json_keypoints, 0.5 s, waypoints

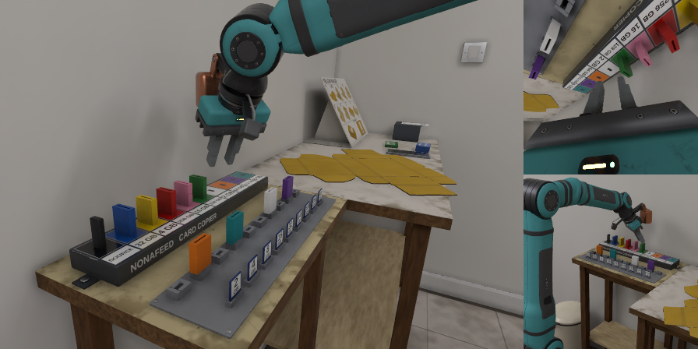R 732 -13 112, 43 -26 -86, 53 85 1, 25. Camera 415 482 258, 41 -87 -29, -90 -44 4
{"arm": {"points": [681.0, 18.5, 216.2, 720.1, -32.4, 112.2, 744.3, 6.1, 112.5]}}

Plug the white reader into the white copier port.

{"arm": {"points": [639.2, 17.7, 211.0, 637.3, -46.2, 106.9, 680.1, -30.9, 106.7]}}
